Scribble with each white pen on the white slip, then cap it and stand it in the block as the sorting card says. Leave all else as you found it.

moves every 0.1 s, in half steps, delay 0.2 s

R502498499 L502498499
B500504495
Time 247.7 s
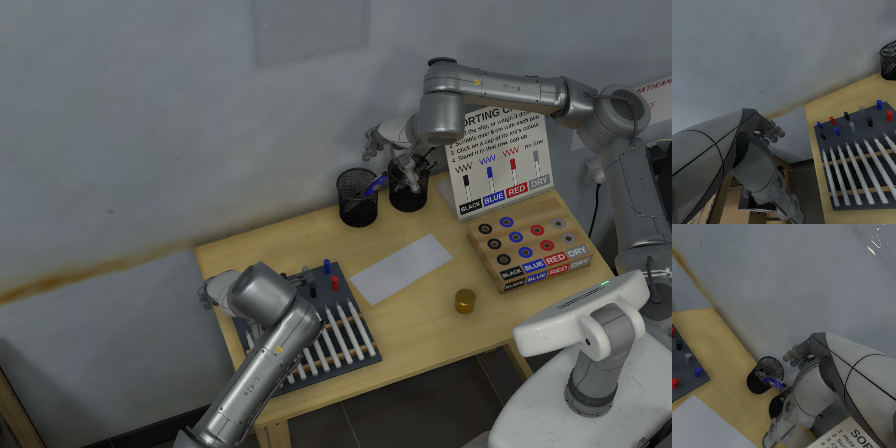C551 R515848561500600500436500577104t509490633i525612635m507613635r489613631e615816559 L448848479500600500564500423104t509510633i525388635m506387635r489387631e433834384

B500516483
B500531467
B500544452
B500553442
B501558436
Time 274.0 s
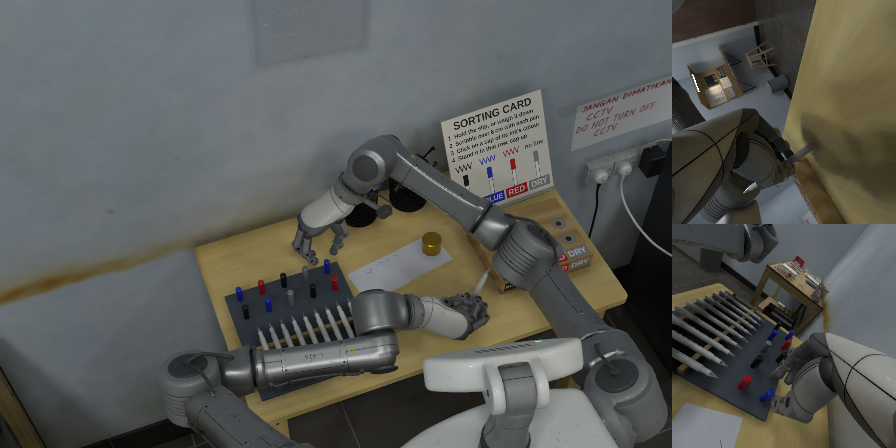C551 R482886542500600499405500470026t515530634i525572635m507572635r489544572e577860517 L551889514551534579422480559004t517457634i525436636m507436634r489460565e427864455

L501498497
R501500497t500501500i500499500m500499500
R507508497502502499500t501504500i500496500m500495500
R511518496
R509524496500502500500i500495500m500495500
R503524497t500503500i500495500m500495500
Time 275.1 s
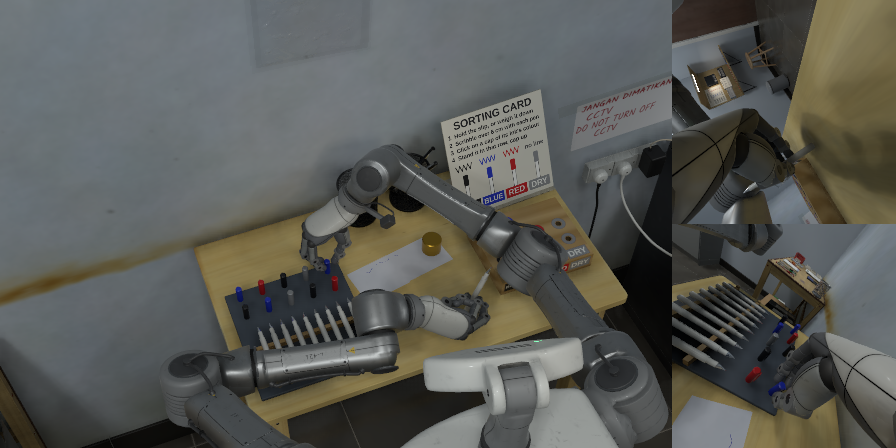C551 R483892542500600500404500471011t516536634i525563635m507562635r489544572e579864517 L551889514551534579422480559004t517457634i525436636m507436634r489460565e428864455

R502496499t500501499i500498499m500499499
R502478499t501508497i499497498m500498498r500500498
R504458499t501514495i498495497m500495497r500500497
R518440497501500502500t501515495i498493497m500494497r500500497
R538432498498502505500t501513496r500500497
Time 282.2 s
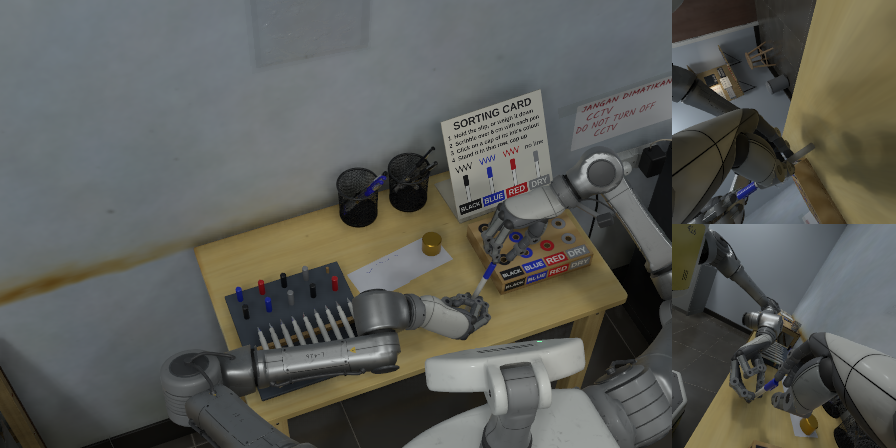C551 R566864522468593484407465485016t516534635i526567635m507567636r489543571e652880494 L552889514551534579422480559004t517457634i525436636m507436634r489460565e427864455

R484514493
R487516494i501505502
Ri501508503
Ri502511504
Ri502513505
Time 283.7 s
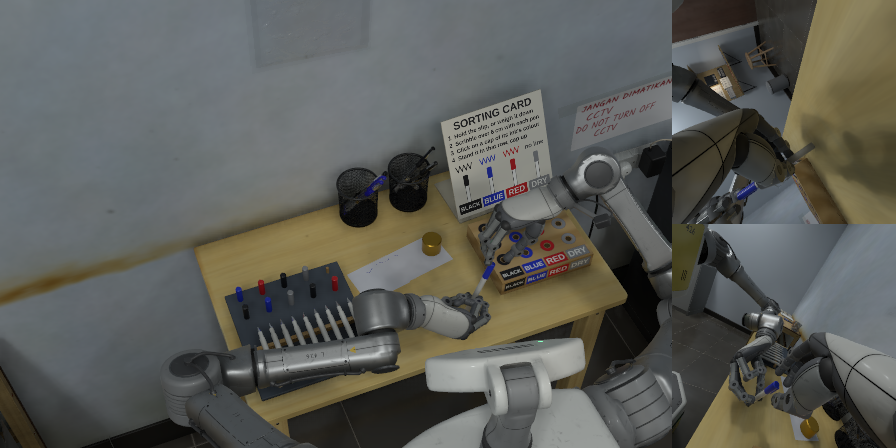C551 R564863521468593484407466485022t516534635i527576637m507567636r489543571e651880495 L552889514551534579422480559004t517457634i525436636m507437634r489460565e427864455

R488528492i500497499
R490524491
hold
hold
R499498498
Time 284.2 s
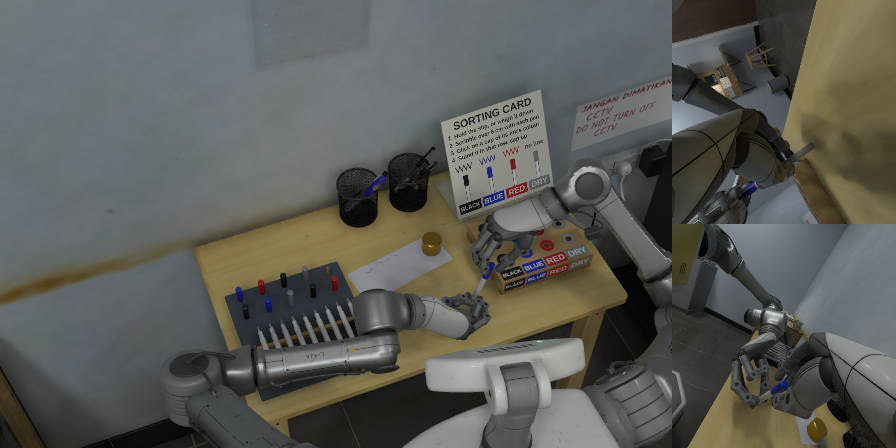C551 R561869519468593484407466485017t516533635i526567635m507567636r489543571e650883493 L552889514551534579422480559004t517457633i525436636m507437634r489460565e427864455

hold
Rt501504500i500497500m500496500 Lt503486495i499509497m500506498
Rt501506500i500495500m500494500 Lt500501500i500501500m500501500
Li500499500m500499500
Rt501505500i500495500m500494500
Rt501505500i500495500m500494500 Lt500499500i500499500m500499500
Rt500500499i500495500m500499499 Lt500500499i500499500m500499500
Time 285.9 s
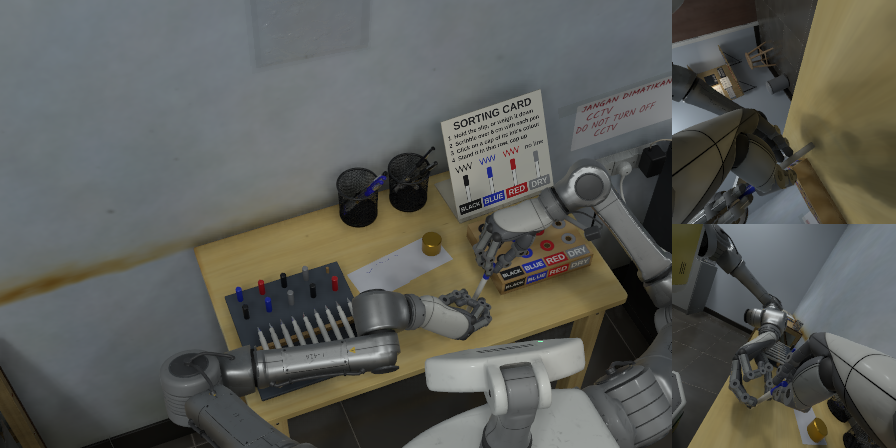C551 R561869519468593484407466485002t517541634i526559636m507559636r489543566e651883493 L551889514551534579422480559019t516467634i525432636m507431636r489457571e427864455

R513460516503504492500t500511496r500501497 L435460479462478492500
R503440514510512477500t500511496e498428544 L423458486448470489500
R490426513515518462500t500511497r500501498 L409462489439464488500
R480422519520524453500t500512496m500493497 L398468487437462489500
R489438548518522460500t500512496i498494497r500502499 L389478482441466487500
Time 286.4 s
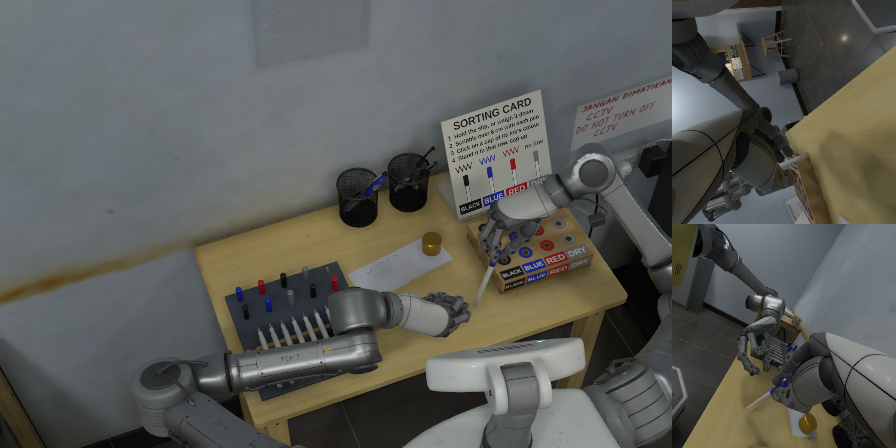C551 R563861522474596487405473488002t517541634i526559635m507559636r489545562e651875498 L537881508542551575413499549019t516467634i525432636m507432635r489457571e416857447

R512464588511512478500t500514495i498493497m499492497 L380490475448470489500e440422414
R529486615t501515495m499491496 L378502471453474491500e447440407
R535496624502500499500t501516494i498492497 L380508469457476494500e456450408
R534500618t500516494 L379512467461478494500
R533502603t500516494 L376514466461478494500
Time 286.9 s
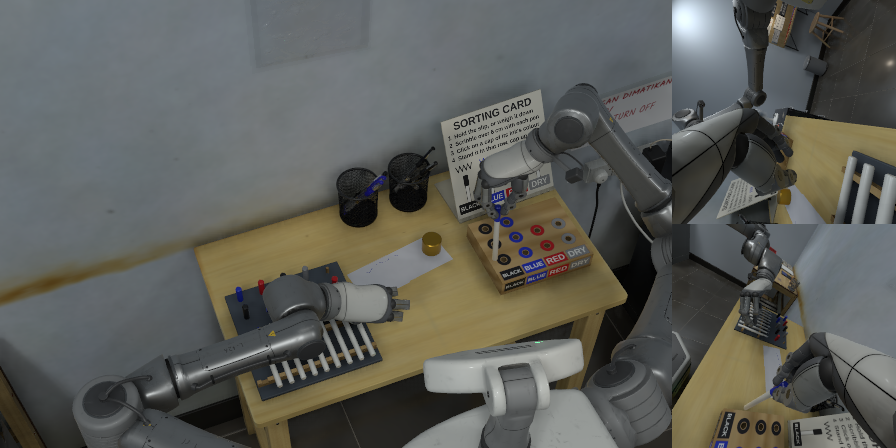C551 R565849541500600499400500500001t517541634i526559635m507559636r489547560e646851510 L507878501530580552404525515019t516467634i525432636m507432635r489457571e401838426

R526510576t500516495 L374514465460478492500
R516522541t500516495 L376514466460478492500e485486426
R507524517t500516495 L381514468463480493500e491484439
R504516505t500513495i498493497m499492496 L391514471465482495500e495486455
Rt499511496i499495498m499493497 L415520476473486496500e497498471
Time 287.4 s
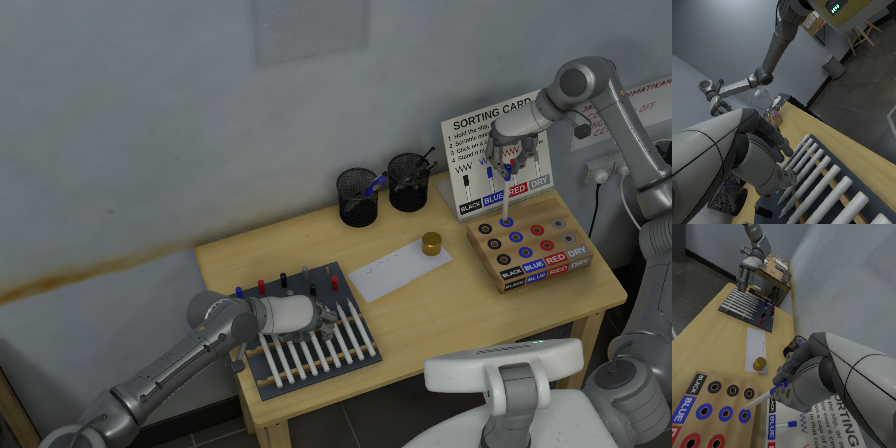C551 R572851564500600499400500500001t517541634i526559635m507559636r489547560e641847513 L475882491528592527407532485019t516467634i525432636m507432635r489457571e394832402

Rt499511496 L449530486482492499500e499508492
Rt499511496 L476528494491496499500e500512504
Rt499511496 L492518497e500506506
Rt499511496 Le500502506
R501498497t499511497
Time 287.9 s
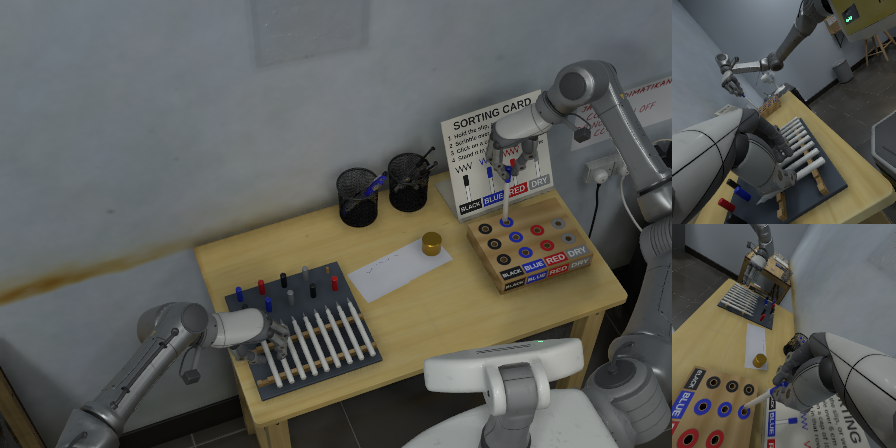C551 R573853565500600500400500500001t517541634i526559635m506559636r489547560e641848513 L456888486530595511410532469019t516467634i525432636m507432635r489457571e393831394

Rt499511497 L499498498
Rt499511497
Rt499511496m500494497
Rt499511496
Rt498511496
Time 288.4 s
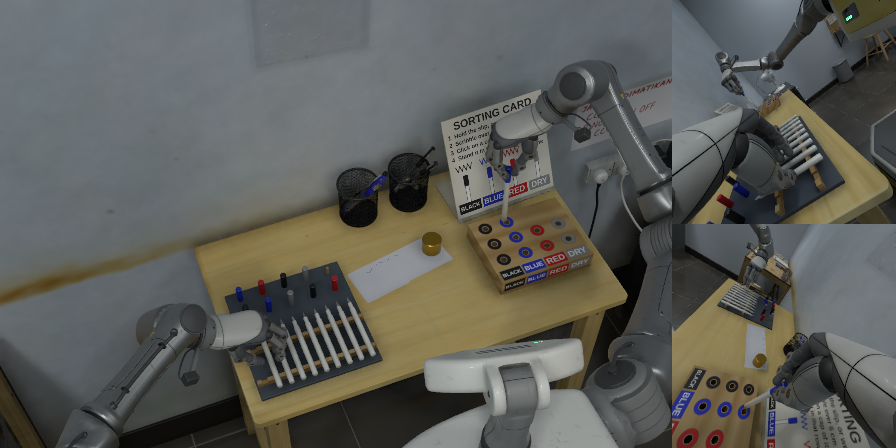C551 R573853565500600500400500500001t517541635i526559635m506558636r489547560e641848513 L456889486529595511410531468019t516467634i525432636m507432635r489457571e393831394

Rt498511496
Rt498511496
R502498499t498511496
Rt498511496
Rt498511497
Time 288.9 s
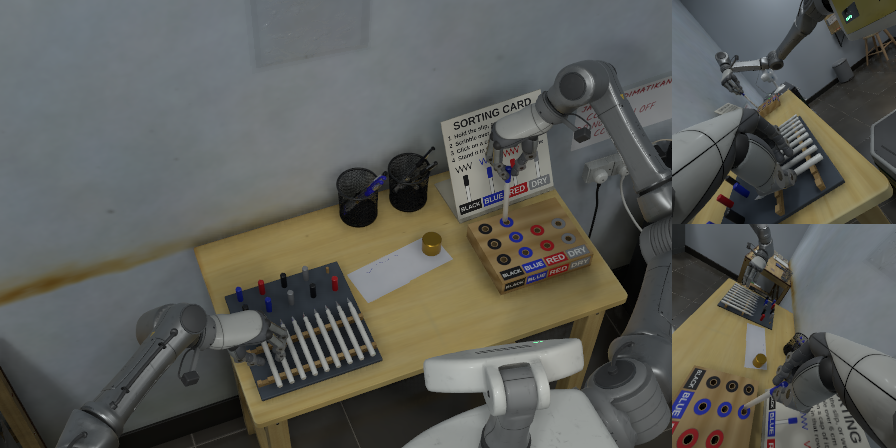C551 R573854565500600500400500500001t517541634i526559635m506559636r489547560e641848513 L456889486529595511410531468019t516467634i525432636m507432635r489457571e393831394

Rt498511497
Rt498511496
Rt498511496
Rt498511496 L502500499t500498500i500502500m500502500
R504502500t497511496 L502512499498498501500t500496499i500503499m500502499
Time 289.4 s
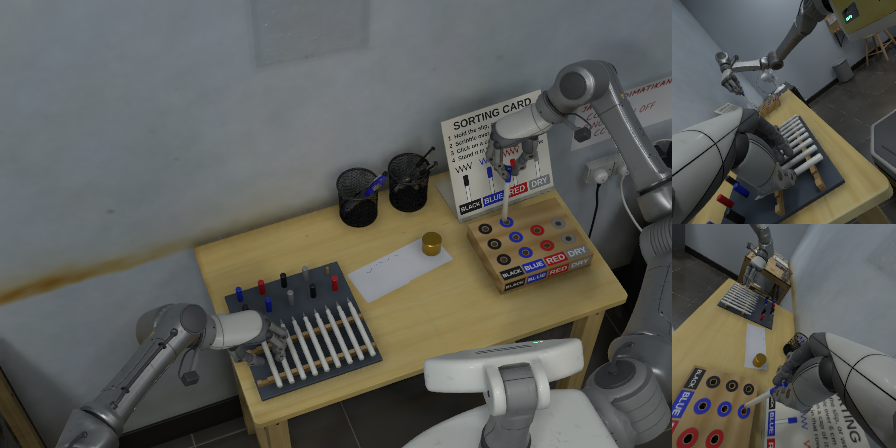C551 R573853565500600500400500500001t517541634i526559635m506559636r489547560e641848513 L456889486529595511410531468019t516467634i525432636m507432635r489457571e393831394

R508504503t497511496 L500522500t501488497i499507498m500506498r500500498
R506506504t497511496 L499524498500498500500t500498500i500502500m500501500r500499500
R503506501t497511497 L499520498t500493498i500504499m500504499r500500498
R501508497t497511497 L501516497t499506502i501497501m500498501r500500501
R501508497t497511497 L502512499
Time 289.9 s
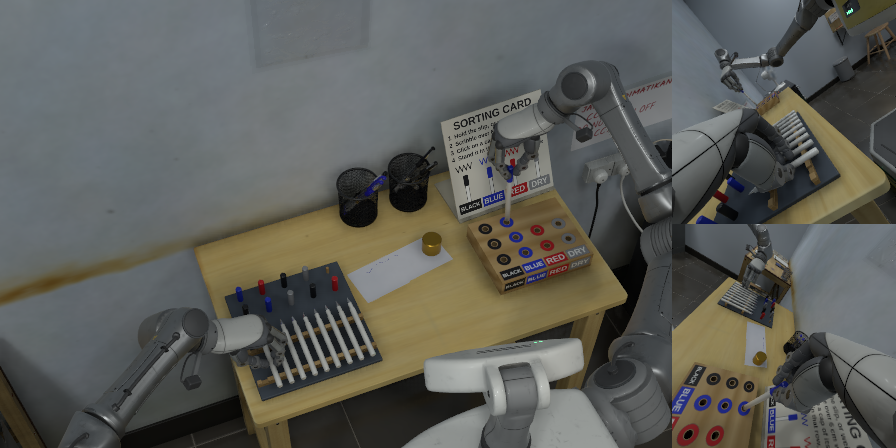C551 R574855566500600500400500500001t517541634i526559635m506558636r489547560e641849513 L456894486529595510411531467008t517460633i525437635m507436635r489456571e393833395

R501510497t497511496 L499510498i500497501
R499512498t497511496 L499506498
R499510498t497511496 Lt499504501
Rt497513496i498494498m500494497 L502506499t499505501
Rt497515495i498493498m500493497 Lt499506501
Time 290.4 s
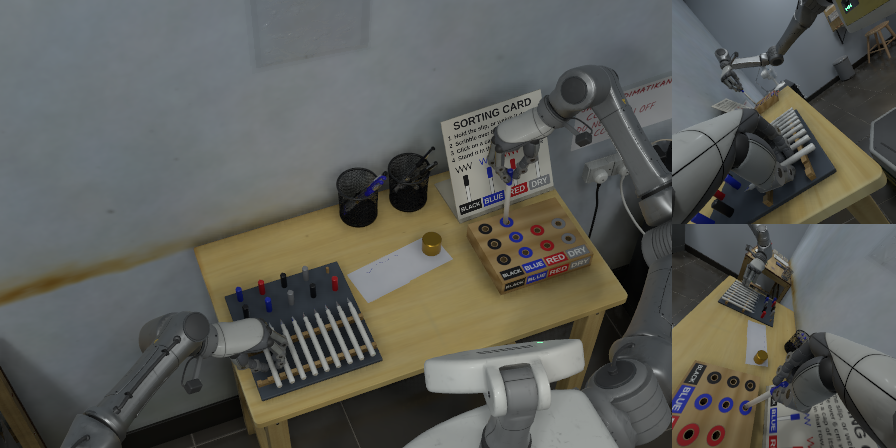C551 R574857566500600501400500500001t517541634i526558635m506558636r489547560e642850512 L456896486529595511411531467011t517461634i525434636m507434635r489457571e393834395

Rt497516495 Lt499507501
Rt497516494i498493497 Lt499508502
R502504499t497516495
R502496499t497516494 Lt498509502
R502488499t497515494 Lm500501500
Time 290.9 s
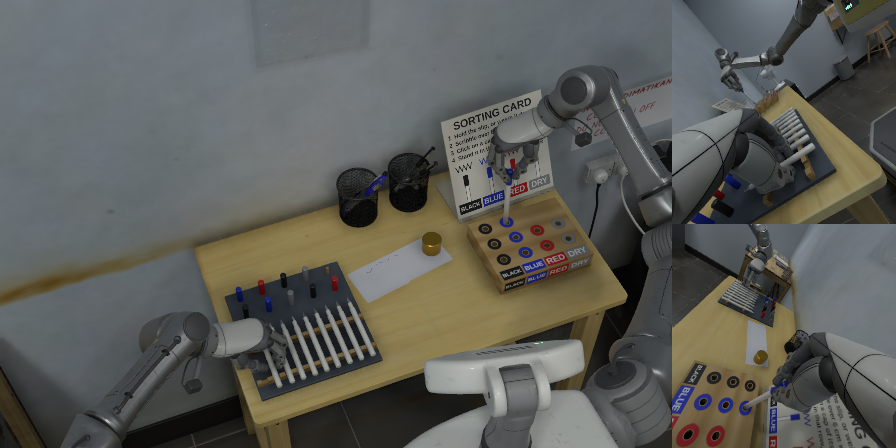C551 R574857566500600501400500500001t517541634i526558635m507558636r489547560e642850512 L456896486529595511411531467011t517461633i525434636m507434635r489457571e393834395

R499486498t497516494 Lt498510502
R499488498t496510497i499494498m500494497 Lt498510502
R499492498t496510497 Lt498510502
Rt496511496 Lt498511502
Rt496512496i498495498 Lm500499500
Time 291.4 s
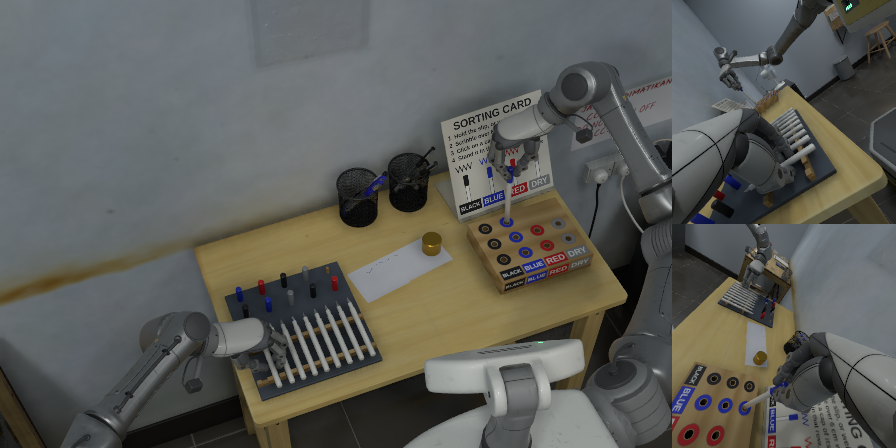C551 R574855566500600500400500500002t517541634i526558635m507559636r489547560e641849513 L456896486529595511411531467011t517462633i525434636m507435635r489457571e393834395

Rt496512496 Lt498512503
Rt496512496
Rt496512496 Lt498513503
Rt496512496
Rt496512496
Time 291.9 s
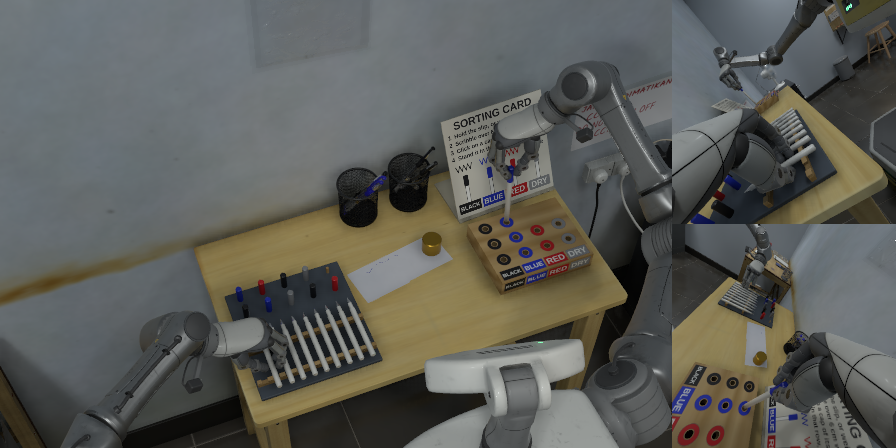C551 R574855566500600500400500500002t517541634i525559635m507559636r489547560e641849513 L456895486529595511411531467012t516462634i525434636m507434635r489457571e393834395

Rt496512496 Lt498514502
Rt496512496
Rt496512496 Lt497515502
Rt496512496
Rt496512496
Rt496512496 Lt497515503m500499501
Rt496512496 Lt497516503
Rt496512496
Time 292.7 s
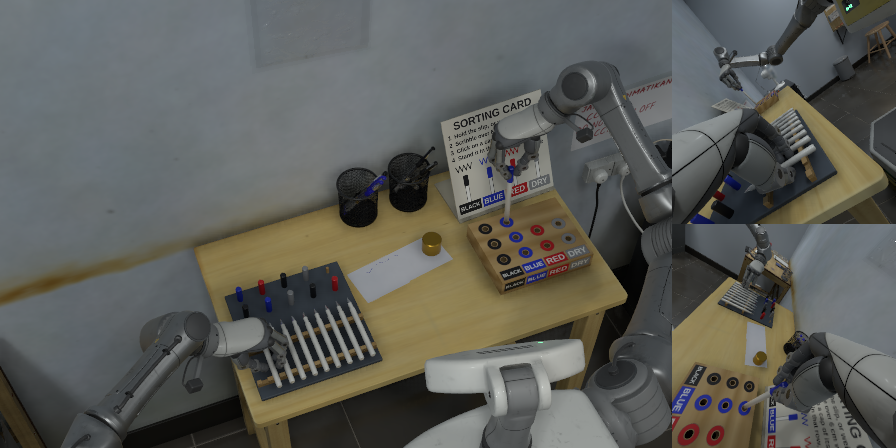C551 R574855566500600500400500500002t517541634i525559635m507559636r489547560e641849513 L456895486529595511411531467012t516463634i525435635m507435635r489457571e393834395

R500498500t496512496
R501498502t496512496 Lt497517502
R501500502t496512496
R500502500t496512496
R499506498t496512496 Lt497517502m500498501
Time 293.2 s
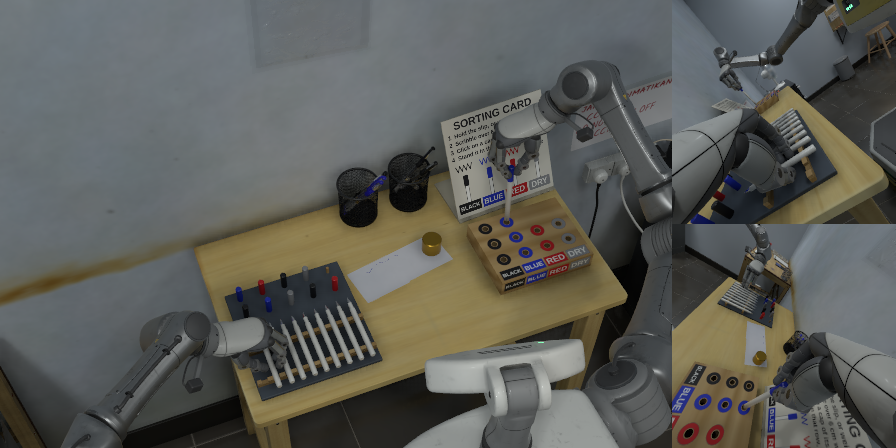C551 R574855566500600500400500500002t517541634i525559635m507559636r489547560e641848513 L456895486529595511411531467012t516463634i525435635m507435635r489457571e393834395

R499508498t496512496
R499510498t496512496 Lt497517502
R499512498t496512496 Lt497517502
R499508498t496512496
Rt496512496i499495498
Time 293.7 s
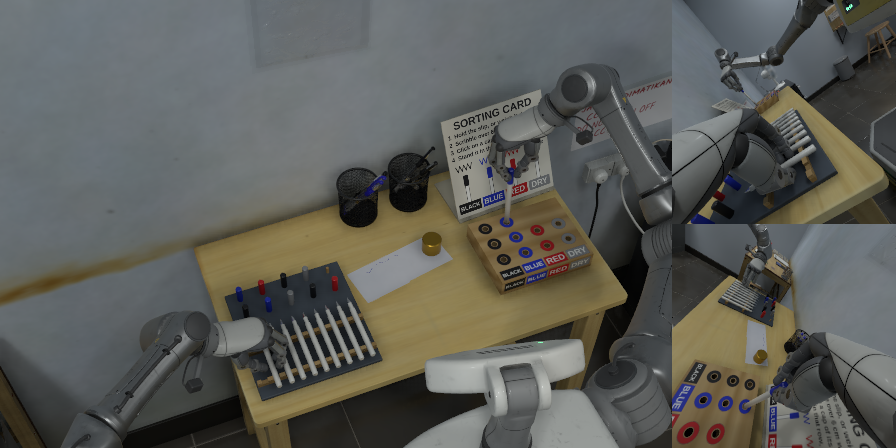C551 R574857566500600500400500500002t517541634i525559635m507559636r489547560e642849512 L456895486529595511411531467013t516464634i525435635m507435635r489457571e393834395

Rt496512496 Lm500497501
Rt496512496 Lt497517503
Rt496512496 Lt498511502i500501500m500500501
R500502496503500501500t496512496 Lt500500501i500505500m500505500
R501504491505500502500t496512496 Lt500497501
R502504488507500501500t496512496e508516493 Lt500497501i500506500
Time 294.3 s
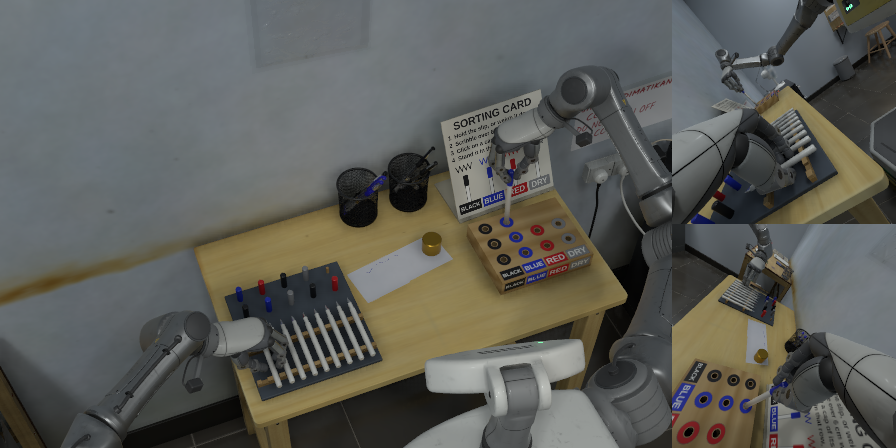C551 R574858566500600500400500500002t517541634i526559635m507559636r489547560e642850512 L456895486529595511411531467013t516464634i525435636m507435636r489457571e393834395

R501504487507500501500t496512496 Lt501496500i500501499m500501499
R502508488505500502500t496512496 Lt500499500i500503499m500503499
R501510493504500500500t496512496 Lt501490496i498508497m500508496r500500499
R500514496t496512496 Lt502480492i497515495m499514494r500500497
R499516498t496512496 Lt503471486i496519492m498518491
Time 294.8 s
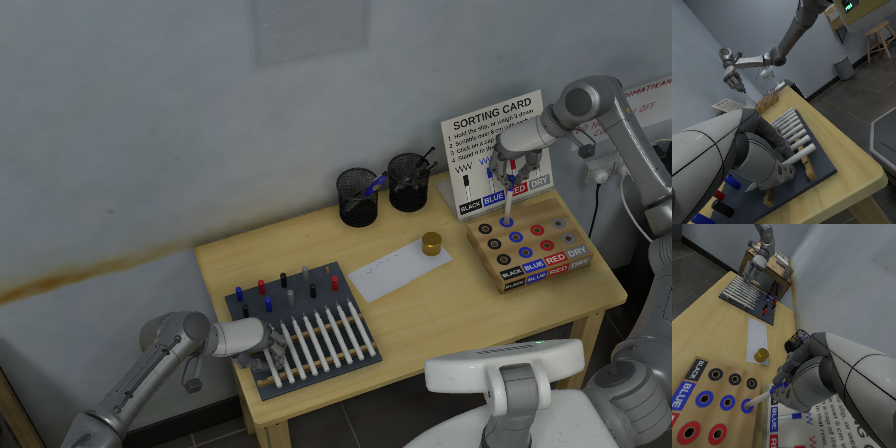C551 R575860564499600506400499500002t517541634i526559635m507559636r489547560e645854510 L456896486529595511411531467007t517460634i526436636m507436636r489457571e393834395

R499518498t496512496 Lt503472487r500500497
R501518497t496512496 L499502498t503472487i496517493r500500497
R501512497t496512496 L502484499t503473488r500500497
Rt496512496 L508460503497498499500t503472487m502516492r500500497
Rt496512496 L537450522491494495500t502472487r500499497
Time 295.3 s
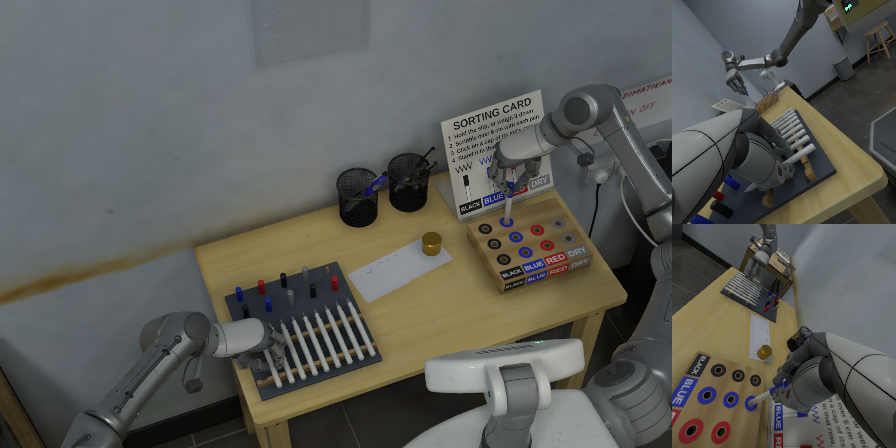C551 R575865564499600507400499500002t517541634i526559635m507559636r489547560e646856508 L456896486529595511411531467004t517459634i525438636m504438635r489456566e393834395

Rt496512496 L572456544484490493500t502471487i498518493m501513494r500499497e509494572
R500498500501500502500t496512496 L599464564477488490500t502471487r500499497e518502603
R500500500t496512496e498500501 L609468573474486489500t502471486i498517493r500499498e527502614
Rt496512496e494506502 L614472575476484488500t502471486m500513493r500499498e538502616
Rt496512496 L614472575476484488500t502471487r500499499e545496618
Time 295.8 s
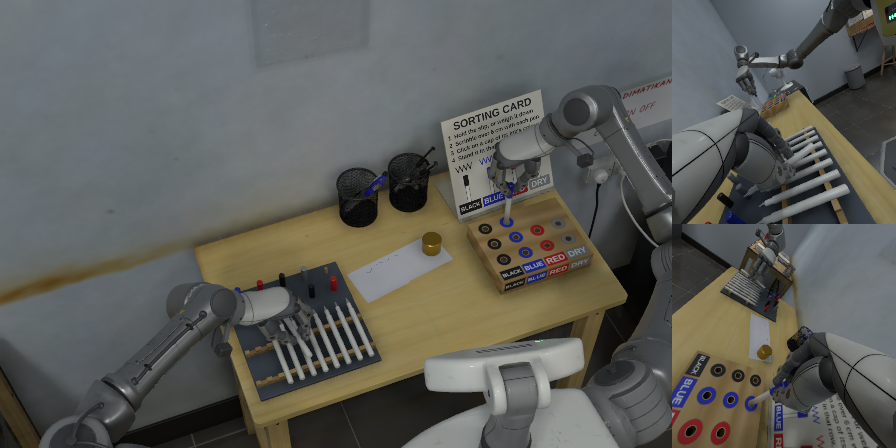C551 R575865564498600507400498500002t517541634i526559635m507559636r489547560e647856508 L472885496534594499415531456004t517459634i525439636m505440635r489455562e395832408

Rt496512496 L613470577475482486500t502471487i497516493r500499499e553494615
Rt496512496 L612472580475482486500t502471486e562494615
Rt496512496 L610472581476484488500t502470486e571496612
Rt496512496 L610476581476484488500t502470486e579496606
Rt496512496 L608478581475482486500t502470486e584498596
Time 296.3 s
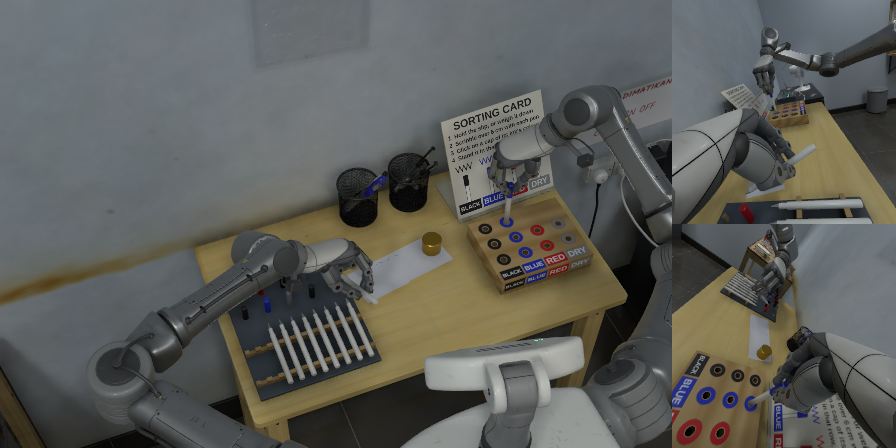C551 R575865564498600507400498499002t517541634i526559635m507559636r489547560e647857508 L502878517546587482426526438004t517460634i526440635m506440635r489454560e407830438

Rt496512496 L604480581475482486500t502470486e590498591
Rt496512496 L587500573476482488500t502470486
Rt496512496 L568524561478482487500t502470486
Rt496512496 L539542543481484490500t501470486
Rt496512496 L517548526486488493500t501470486
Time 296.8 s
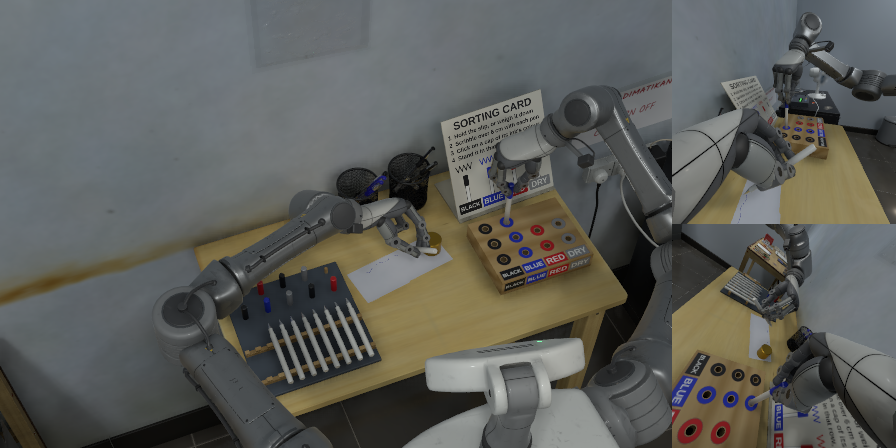C551 R575865564498600507400498500002t517541634i526559635m507559636r489547560e647857508 L529875537558576470438516423004t517460634i526440635m506439635r489454560e429830463

Rt496512496 L504530511491492495500t501470486
Rt496512496 Lt501470486
Rt496512496 L499498498t501470487
Rt496512496 Lt501470487
Rt496512496 Lt501470486
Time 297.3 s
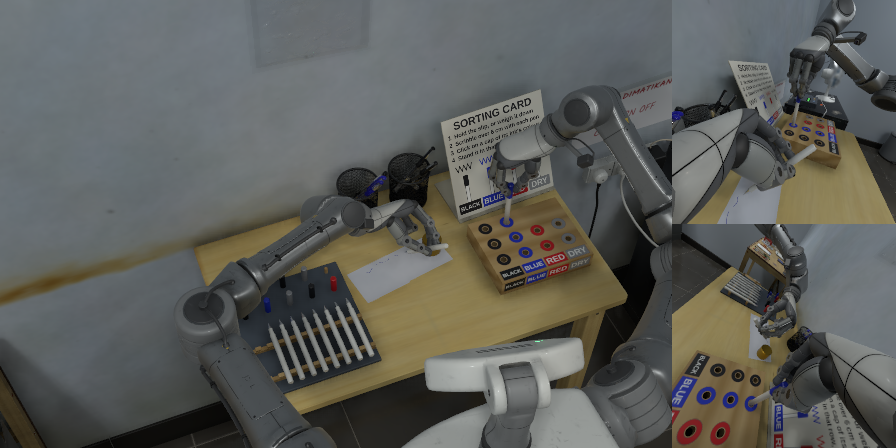C551 R575865564498600507400498499002t517541634i526559635m507559636r489547560e647857508 L533882542564569467445511418004t517460634i526440635m506440635r489454560e436838468

R499498498t496512496 Lt501470486
Rt496512496 L497498497t501470486
Rt496512496 L497498497t501470486
Rt496512496 Lt501470486
Rt496512496 Lt501470486m500512494
Rt496512496 Lt501470486
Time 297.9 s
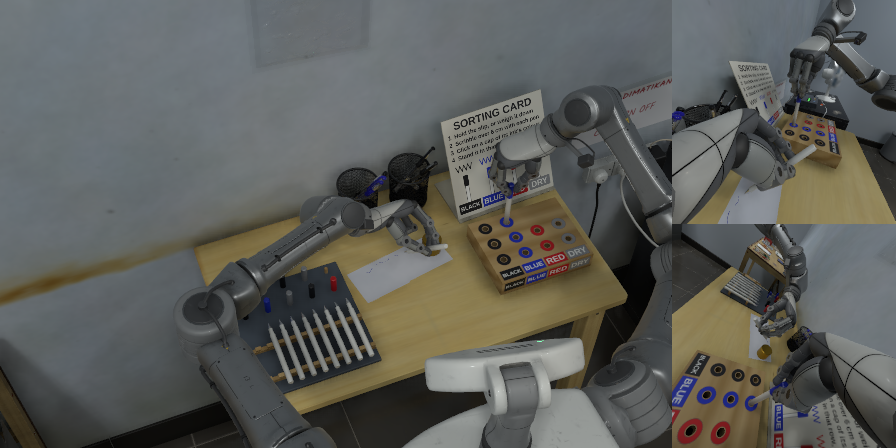C551 R575865564498600507400498499002t517541634i526559635m507559636r489547560e647857508 L533882542564570467445512417004t517460634i526440635m506440635r489454560e436837468

Rt496512496 Lt501470486
Rt496512496 Lr500503502
Rt496512496 Li496515494
Rt496512496
Rt496512496 Lr500503502
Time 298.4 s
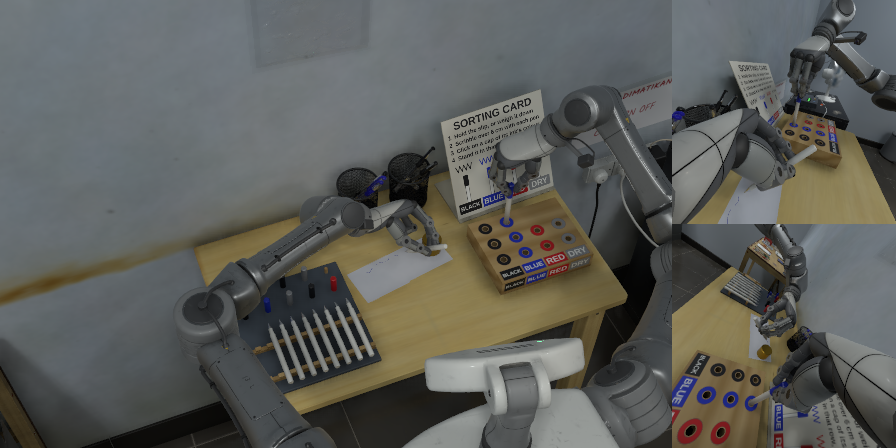C551 R575865564498600507400498499002t517541634i526559635m507559636r489547560e647857508 L533882542564570467445512417004t517460634i526440635m507439635r489454560e436838468

Rt496512496 Lr500503502
Rt496512496 Lr500503502
Rt496512496
Rt496512496
Rt496512496
Rt496512496
Rt496512496
Rt496512496
Rt496512496
Rt498506498i500498499m500497498 L499502498
Rt500501500i500499500m500499500 L498510501502502499500
Rt500499500i500501500m500501500 L498516501
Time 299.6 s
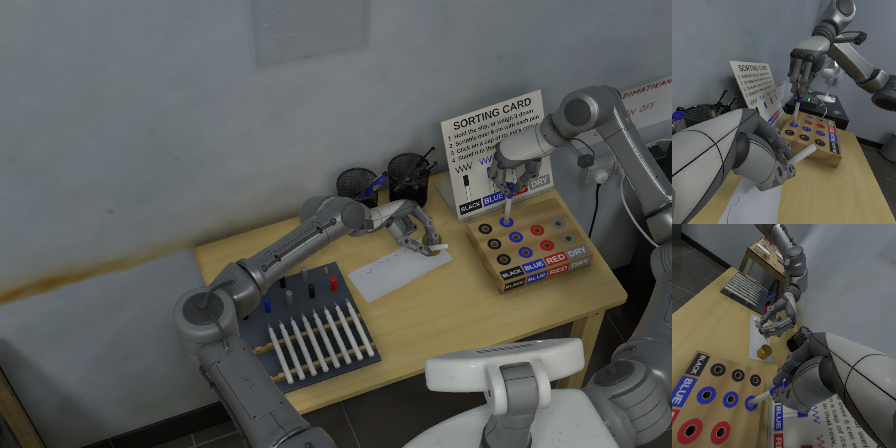C551 R575865564498600507400498499002t517541634i526559635m507559636r489547560e647857508 L533882542564570467445512417004t517460634i525439636m507439635r489460564e436838468

L498518494502502499500
Rt500499500i500501500m500501500 L499514487
Ri500501500m500501500 L495508483
Rt499496500i500505500m500505500 L489502483
Rt499493500i500510500m500510499r500498505 L482500488e491498495
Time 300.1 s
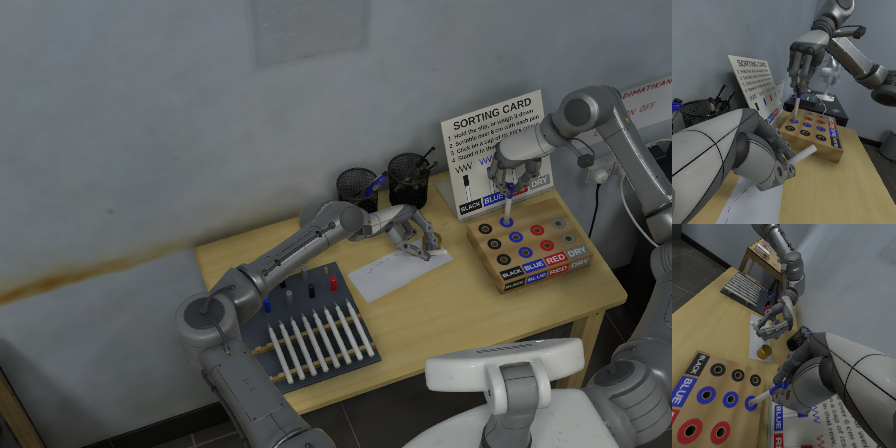C551 R575865564498600507400498499006t517539635i526560635m507561636r489547560e647857508 L533886542564570467444513418004t517460634i525439636m507439635r489460564e436841468

Rt498490499i499512500m499512499 L480498493
Rt498490499i500512500m499511499r500499506 L479498496
R499492498i500506500r500499506 L480500493
R499478496m500503500r500499505 L483500485
R499466496r500499504 L488498481
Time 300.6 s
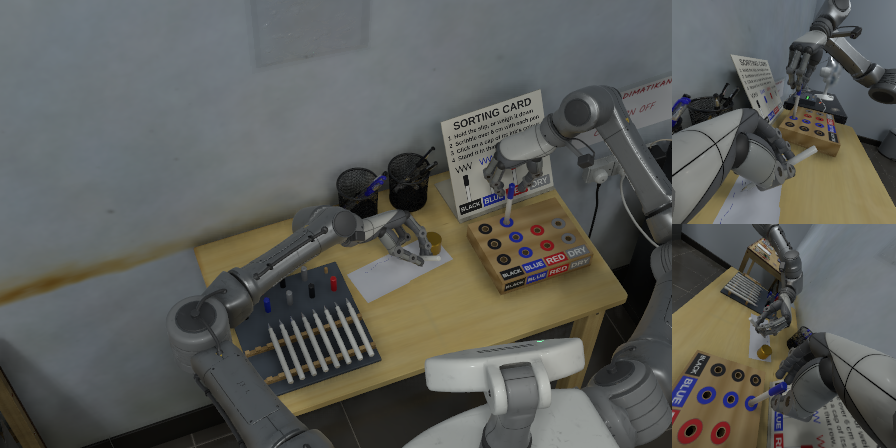C551 R575865564498600507400498499028t515529634i525573635m507573635r489545565e647857508 L529887540564570467444513418004t517460634i525439636m507439635r489460564e433840465

R499460496 L489498478
R499462498 L487498484
R499464498 L483498490
R499472498 L480498493
R499484498 L478500494
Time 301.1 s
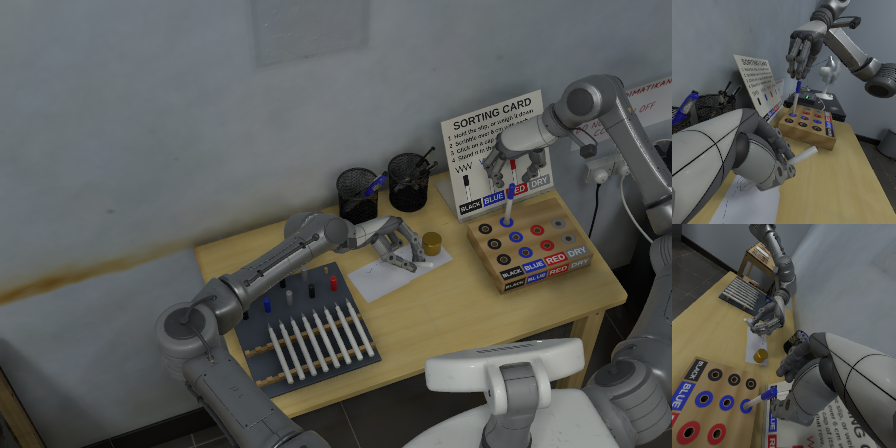C551 R575857564498600507400498499034t514525634i526575635m507576635r489544571e646853510 L525887536564570467444513418004t517460634i525439636m507439635r489460564e428840462

L482500492
L486500486
L488498481
L487498479
L487498484
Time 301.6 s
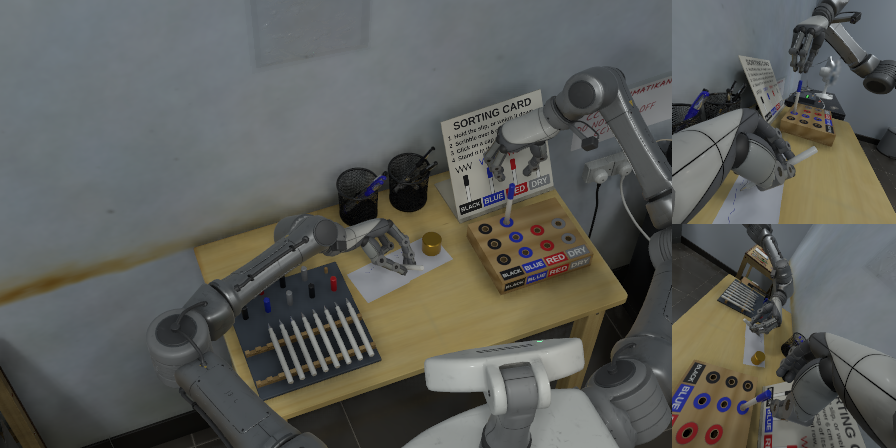C551 R575854564498600507400498499034t514525634i526575635m507576635r489544571e645851511 L521887534564570467444513418004t517460634i525439636m507439635r489460564e425841459

R499498496 L483500490
L480498493
L478498494e493502492
L482500492e493500492
L484500487
